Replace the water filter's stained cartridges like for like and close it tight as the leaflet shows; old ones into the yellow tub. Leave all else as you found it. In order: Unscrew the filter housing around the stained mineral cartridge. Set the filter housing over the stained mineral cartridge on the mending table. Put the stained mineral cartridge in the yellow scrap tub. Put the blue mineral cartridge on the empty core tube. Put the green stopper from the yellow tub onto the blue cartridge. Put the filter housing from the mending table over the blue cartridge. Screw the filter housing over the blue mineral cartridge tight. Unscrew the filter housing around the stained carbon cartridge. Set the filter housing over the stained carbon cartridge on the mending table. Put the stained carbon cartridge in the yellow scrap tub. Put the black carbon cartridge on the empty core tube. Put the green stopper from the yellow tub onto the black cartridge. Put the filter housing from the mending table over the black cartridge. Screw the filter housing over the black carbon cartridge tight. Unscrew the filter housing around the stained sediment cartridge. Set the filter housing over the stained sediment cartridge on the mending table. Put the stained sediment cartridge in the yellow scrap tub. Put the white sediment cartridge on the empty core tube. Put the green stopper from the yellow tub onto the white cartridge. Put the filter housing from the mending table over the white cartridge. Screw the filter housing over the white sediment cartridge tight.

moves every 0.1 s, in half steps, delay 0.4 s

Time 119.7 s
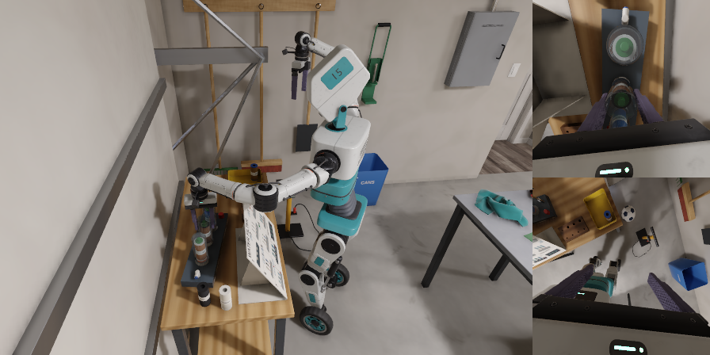C534 R542643646500600500545500589128e605610667 L432741503500600500401500484059e498670467

L500496500
L500474500
L500448500
L500424500
L500406500
L500398500
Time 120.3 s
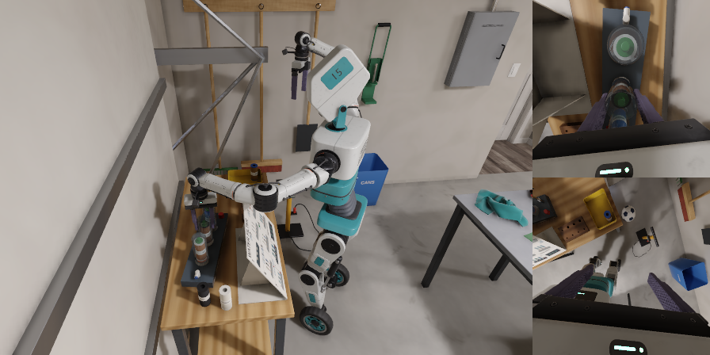C534 R542643645500600500545500589128e605610667 L432740503500600500401500484059e498669467

L500398500e492464517
L501400504498502500500e491460521
L504406515498506500500
L512436546500518500500
L519470579500532500500
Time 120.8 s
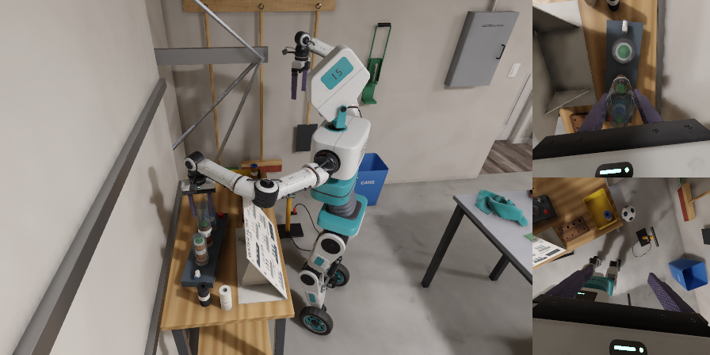C534 R542643646500600500545500589128e605610667 L432716503500600501401500484059e497663469

L524494600498542500500
L527508609500546498500
L529516611502546498500
L530522607502544500500e478490539
L526536603502542500500
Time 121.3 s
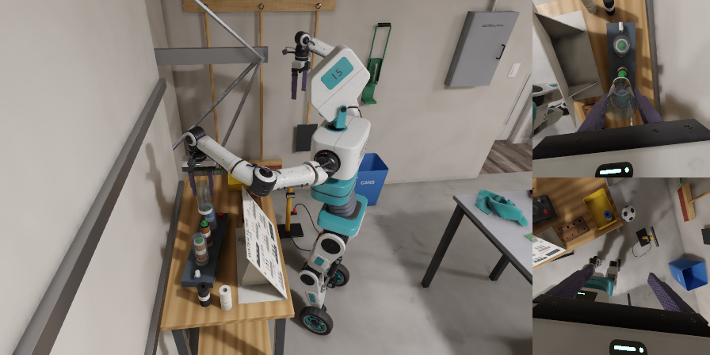C534 R542643645500600500545500589128e605610667 L435699515500600500400500502059e493656476

L525552596502540500500
L522570586502536498500
L520580577500532500500
L518586571500530500500
L518588571502528500500
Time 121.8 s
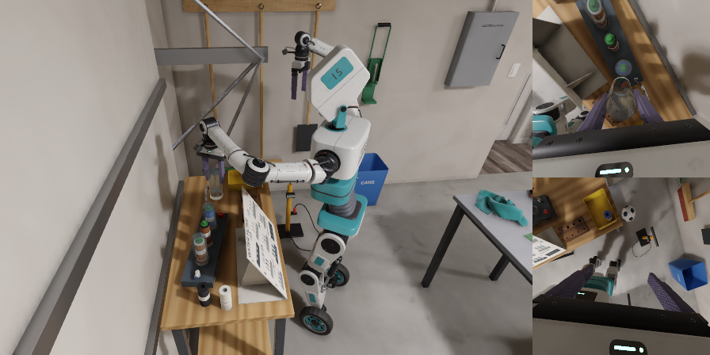C534 R542643646500600500545500589128e605610667 L443706545500600500410500543059e487656488

L516588571502528500500
L517588567502528500500
L513588548502520500500e487530539
L506586527502512500500
L503570510
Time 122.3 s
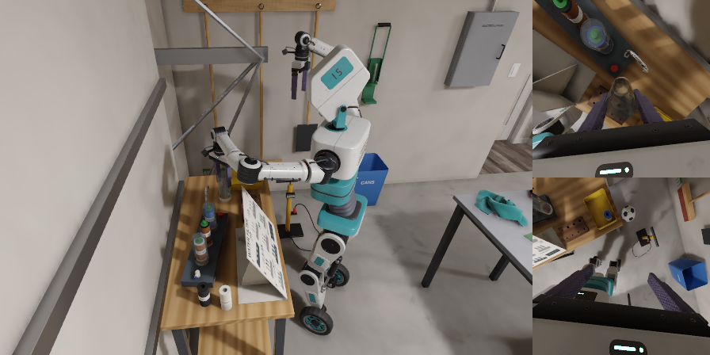C534 R542643646500600500545500589128e605610667 L449729566501600499427501568059e481664500

L500554502500500500516
L500528500
L500508500
hold
hold
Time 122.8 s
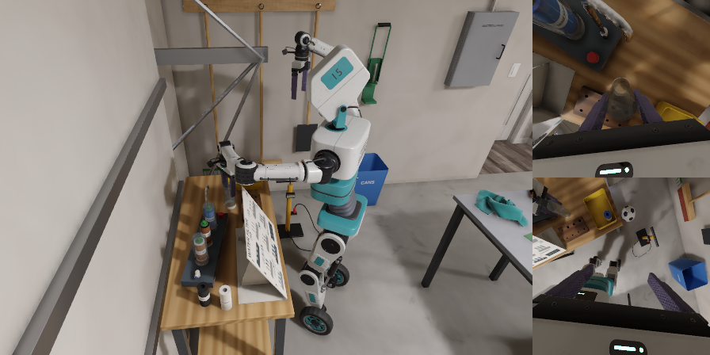C534 R542643645500600500545500589128e605610667 L451751575501600500437501577059e479672506

hold
hold
hold
L500474500
L500446500
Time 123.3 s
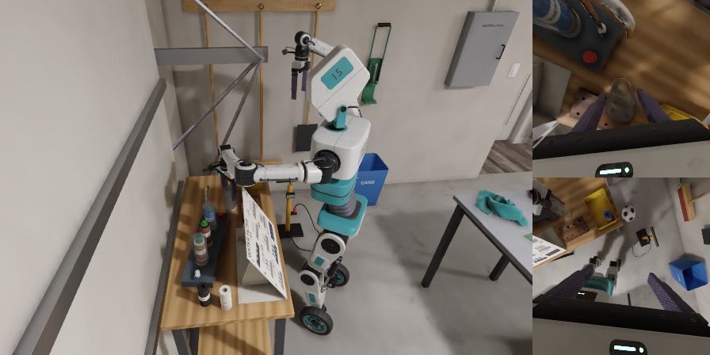C534 R542643646500600500545500589128e605610667 L451753575501600500436501577075e479672506

L500420500
L499406496500500500491
L492406473500504500500
L486418443500508500500
L479438416500512500500
L474456399498514500500e525484433
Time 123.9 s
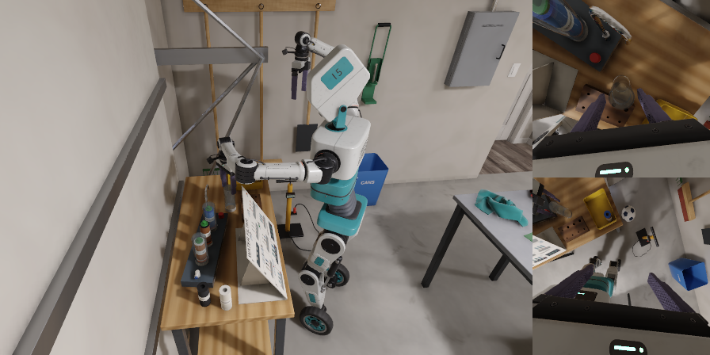C534 R542643646500600500545500589128e605610667 L451737574500600500436500577075e479666505

L472462393498514500500
L472464393498514500500
L471480391500514500500
L471500389500514500500
L471518389498514500500
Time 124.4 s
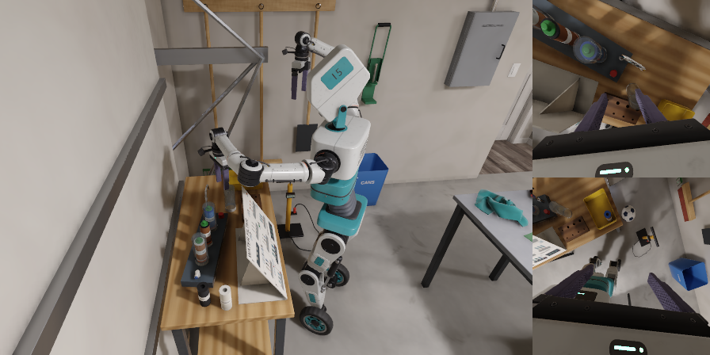C534 R542643645500600500545500589128e605610667 L445721552500600500445500584066e485661489

L472532393498514500500
L472538395498514500500
L474536399498512500500
L479528418500510500500
L486518443500508500500
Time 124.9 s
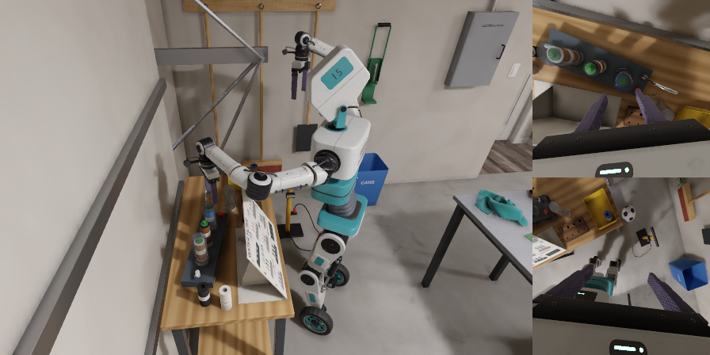C534 R542643646500600500545500589128e605610667 L437722522500600500457500590066e493665473

L492508473
L497502494498500502500
L500500500
hold
hold
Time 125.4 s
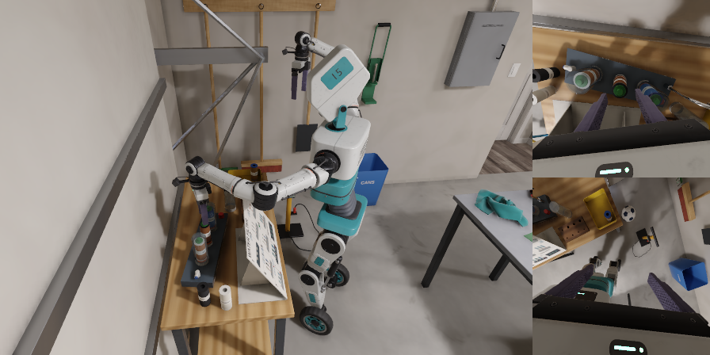C534 R542643645500600500545500589128e605610667 L432728503501600501465500594066e497669468

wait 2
L500516500
L500534500
L500550500e502504498
L500558500
L500556500
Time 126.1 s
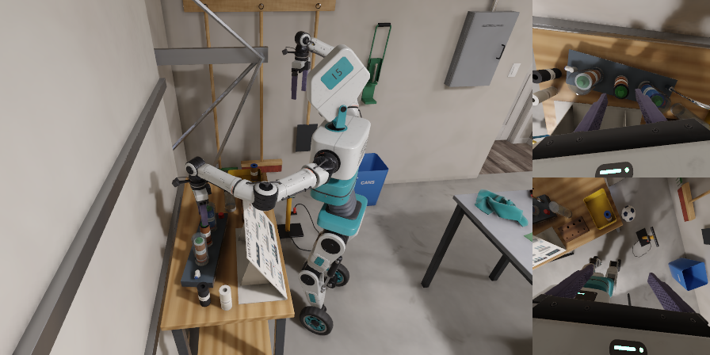C534 R542643646500600500545500589128e605610667 L432729503500600500465500594066e497669467

L502550500500500500465
L500536500
L500522500
hold
L500502500
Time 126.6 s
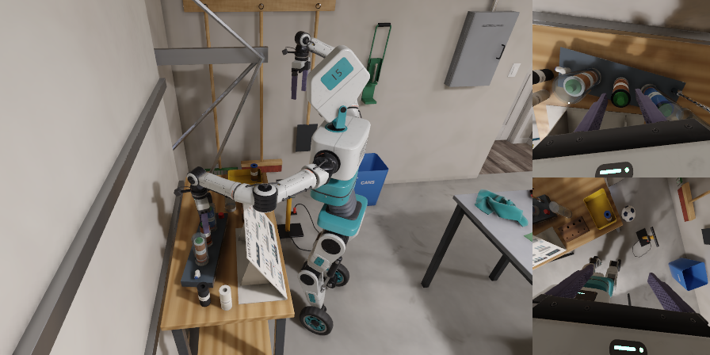C534 R542642646500600500545500589128e604611667 L432743503500600500465501594066e497672467

hold
hold
hold
hold
L500476500
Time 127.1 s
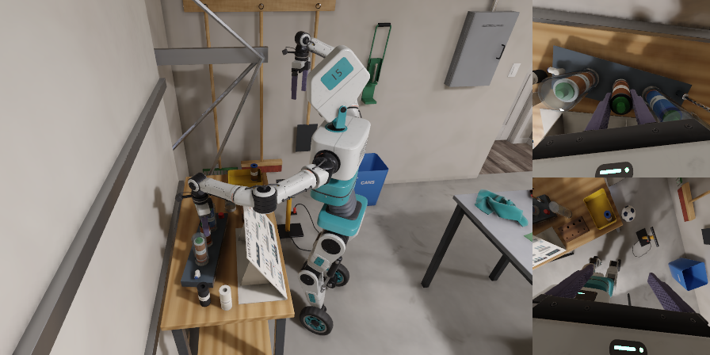C534 R542643646500600500545500589128e605611667 L432747503500600500465500594042e497672467

L500448500
L500430500
L500422500
L500418500
L500418502
L501418506
L504420517
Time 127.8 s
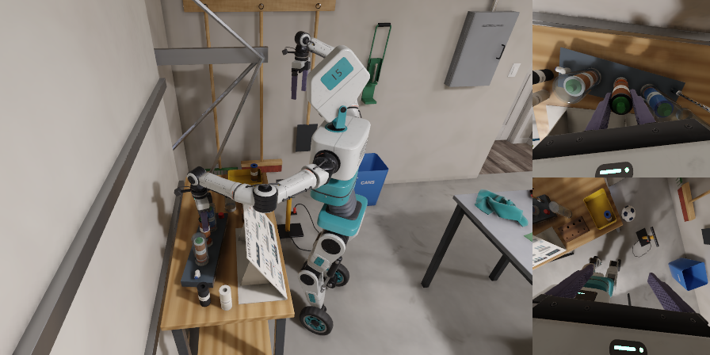C534 R542643646500600500545500589128e605611667 L432735503500600500465500594042e497669467

L511442550e487474520
L521468584e482476528
L526486605e477480535
L527494611
L527500613
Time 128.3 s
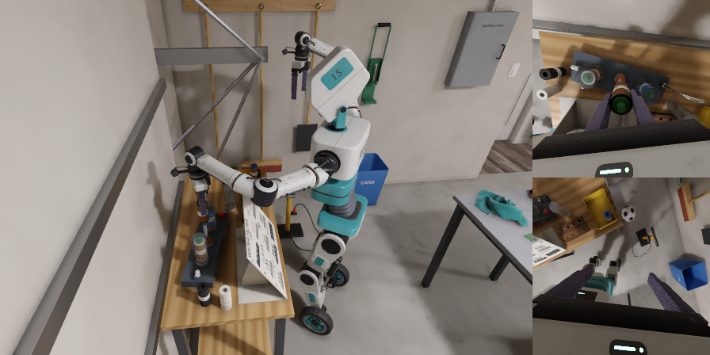C534 R542643645500600500545500589128e605610667 L432713506500600500465500594042e495663471

L527504613
L529508613
L529512613
L529516611
L527520611e478490570
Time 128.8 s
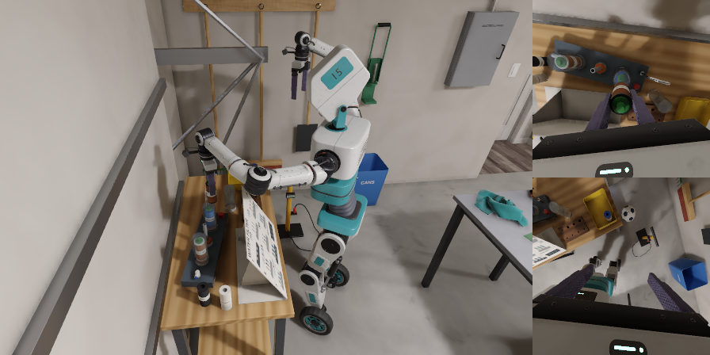C534 R542643645500600500545500589128e605610667 L440711535500600499465501594042e488659483

L525520610
L527522611
L527528609
L526534607
L524544602
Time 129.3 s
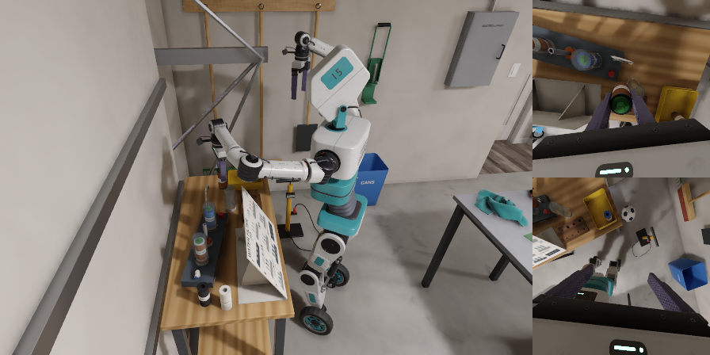C534 R542643645500600500545500589128e605610667 L448715566500600499465501594042e482657503

L525552598
L523562594
L522566592
L522568590
L521564584
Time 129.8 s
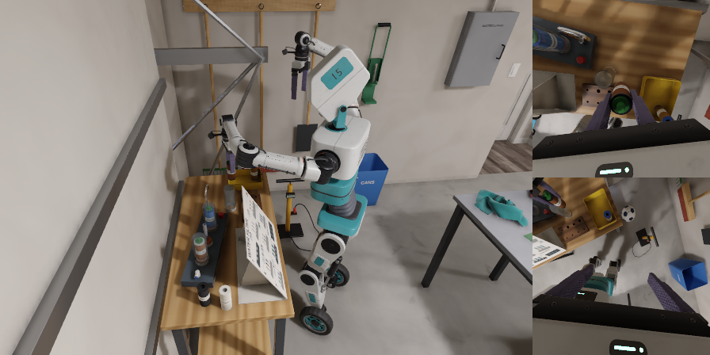C534 R542643646500600500545500589128e605610667 L456725595501600499465501594042e480661527

L515550565
L510534546
L503518523
hold
hold
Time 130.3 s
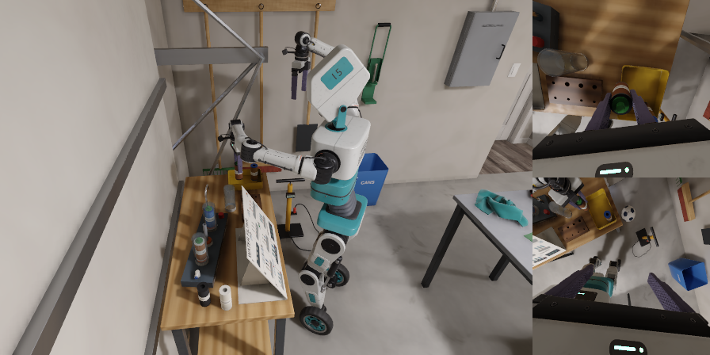C534 R542643646500600500545500589128e605610667 L463742619501600499465501594042e484670549

hold
hold
L500520500
L500544500
L500560500
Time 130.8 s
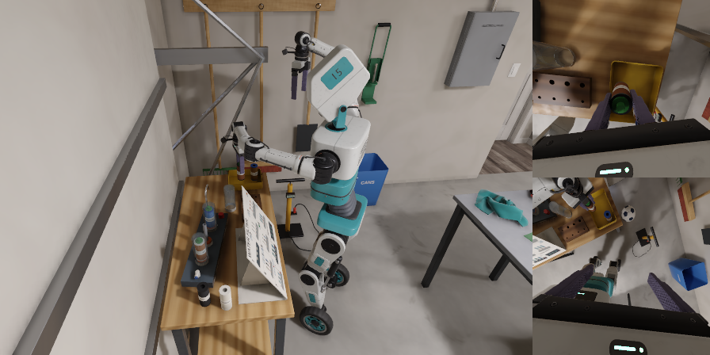C534 R542643645500600500545500589128e605610667 L464746623500600500465500594042e486672552

L500560502
L500544500
L500524500500500500516
L500510500
hold
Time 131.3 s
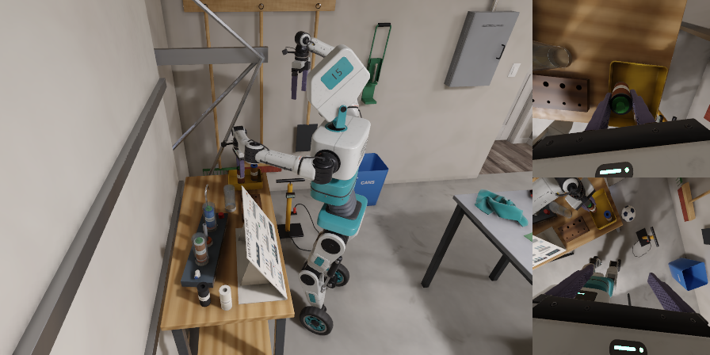C534 R542643646500600500545500589128e605610667 L463756623501600499465501594042e486678553

hold
hold
hold
hold
hold
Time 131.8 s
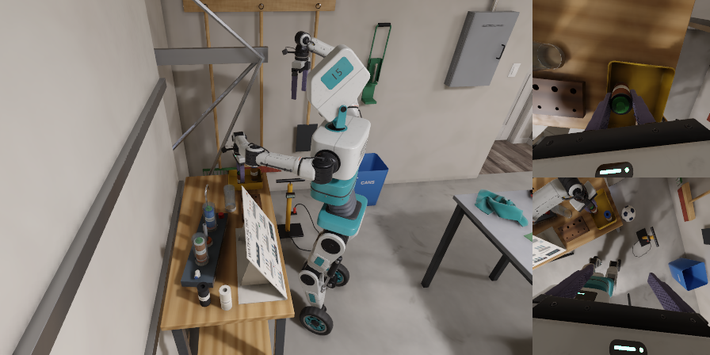C534 R542643646500600500545500589128e605610667 L463761623501600499465501594058e486680554

L500474500
L500446500
L500420500
L499406496500500500514
L498408473500502500500
L494424445500506500500
L490454414500510500500e476462412
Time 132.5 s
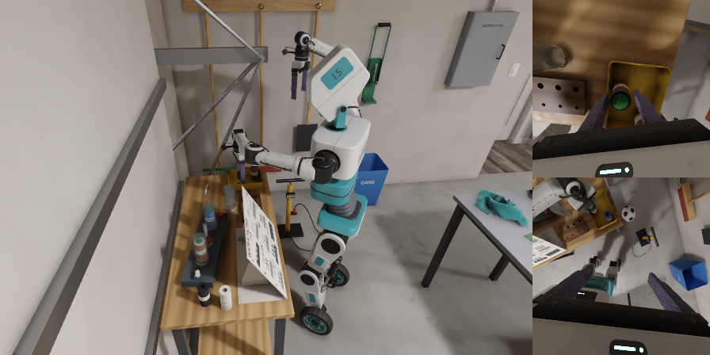C534 R542643646500600500545500589128e605610667 L463753623500600500465501594058e486674552

L489478393500510498500e476474394
L486490383498510498500e481492388
L486492381498512498500e491496388
L486492381498512498500
L486492381498512500500
